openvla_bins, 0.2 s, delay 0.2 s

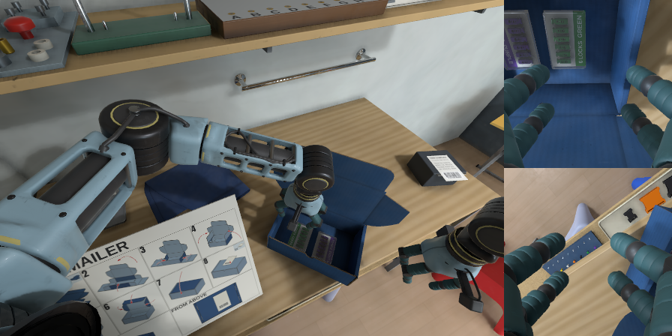R 365 228 489, 0 65 76, -97 -18 16, 35, tips 19 -25 131, 19 25 131, -19 26 131, -19 -25 131. L 123 121 602, 3 54 84, -89 -36 27, 59, tips 19 38 131, 19 -38 131, -19 -38 131, -19 38 131. Base. Camera 1495, 0 -66 -75

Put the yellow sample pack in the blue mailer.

128 128 128 128 128 128 78 128 128 128 128 128 128 128 128 128 128 128 128 109 93 102 128 128 128 135 128 128 128 128 128 128 128 128 128 128 128 128 128 128 128
